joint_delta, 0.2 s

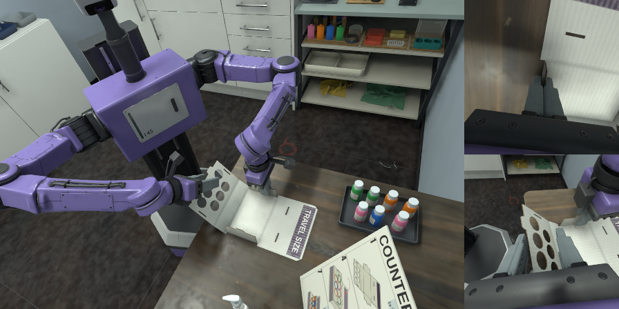R joints 122 44 57 111 -5 -52 101, 429 -7 113, -17 78 -61, 88 39 25, 46. L joints 90 38 93 100 48 113 53, 515 131 25, 8 4 -100, 48 -87 0, 5. Torso joints 553. Base. Camera 943 -144 777, -61 28 -74, 57 81 -17

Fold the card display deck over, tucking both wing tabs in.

R523496508489520480519499 L496499498500498496502495 B500500500
